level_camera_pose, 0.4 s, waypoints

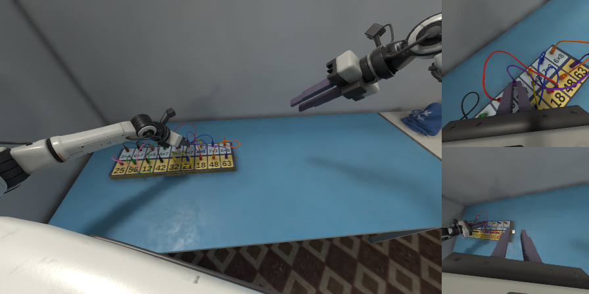R 252 263 421, -46 78 43, 87 49 4, 30. L -166 515 485, 30 82 49, 85 0 -52, 12. Base. Head 14 48. Camera 589, 0 74 67, 100 0 0
R563566355454578543587549504030 L459629371530582549585500448012 B500500500 E500500

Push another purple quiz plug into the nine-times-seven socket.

L459630371530582549585500448000
